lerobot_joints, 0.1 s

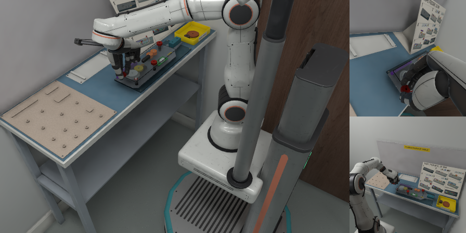R joints -26 -1 112 -64 89 78, 518 80 101, -1 0 -100, 42 -91 -1, 15, tips 21 49 176, 34 84 178, 8 85 178, -14 60 80, -31 59 73. Torso joints 384. Base. Camera -232 810 872, 40 -59 -70, -83 -56 0
{"j1.pos": -26.4, "j2.pos": -1.3, "j3.pos": 112.2, "j4.pos": -64.2, "j5.pos": 88.5, "j6.pos": 77.7, "grip.pos": 11, "thumb_x.pos": 21.3, "thumb_y.pos": 48.6, "thumb_z.pos": 176.2, "index_x.pos": 34.3, "index_y.pos": 83.7, "index_z.pos": 178.3, "middle_x.pos": 7.9, "middle_y.pos": 85.4, "middle_z.pos": 177.6, "ring_x.pos": -14.2, "ring_y.pos": 60.4, "ring_z.pos": 79.7, "little_x.pos": -31.0, "little_y.pos": 59.4, "little_z.pos": 72.6, "t1.pos": 384.0, "forward.pos": 0.0, "left.pos": 0.0, "turn_left.pos": 0.0}

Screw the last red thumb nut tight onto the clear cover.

{"j1.pos": -22.6, "j2.pos": -9.9, "j3.pos": 121.0, "j4.pos": -61.3, "j5.pos": 76.0, "j6.pos": 70.4, "grip.pos": 0, "thumb_x.pos": 23.3, "thumb_y.pos": 69.0, "thumb_z.pos": 169.7, "index_x.pos": 31.5, "index_y.pos": 71.6, "index_z.pos": 173.9, "middle_x.pos": 7.9, "middle_y.pos": 75.3, "middle_z.pos": 172.6, "ring_x.pos": -14.4, "ring_y.pos": 60.9, "ring_z.pos": 79.5, "little_x.pos": -30.2, "little_y.pos": 59.1, "little_z.pos": 73.3, "t1.pos": 383.9, "forward.pos": -0.1, "left.pos": 0.1, "turn_left.pos": 0.0}
